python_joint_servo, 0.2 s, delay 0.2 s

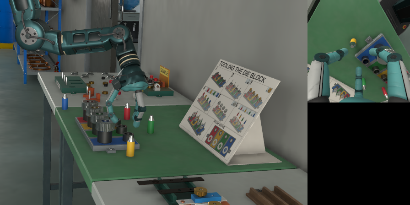R joints 22 8 92 -31 -75 -127, 418 -193 906, -1 1 -100, -29 96 1, 62, tips 0 -39 153, 34 20 152, -34 19 152. Torso joints 829. Base. Camera 25 -1561 1296, 31 92 -23, 95 -31 6
arm.servo_j([0.380, 0.131, 1.602, -0.543, -1.303, -2.215])
arm.gripper.move(0.062)
arm.move_thumb(0.000, -0.039, 0.153)
arm.move_index(0.034, 0.020, 0.152)
arm.move_middle(-0.034, 0.019, 0.152)
torso.move(0.829)
base.move(0.000, 0.000, 0.000)

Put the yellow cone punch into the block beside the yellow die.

arm.servo_j([0.442, 0.185, 1.422, -0.584, -1.207, -2.113])
arm.move_thumb(0.000, -0.039, 0.152)
arm.move_middle(-0.033, 0.020, 0.152)
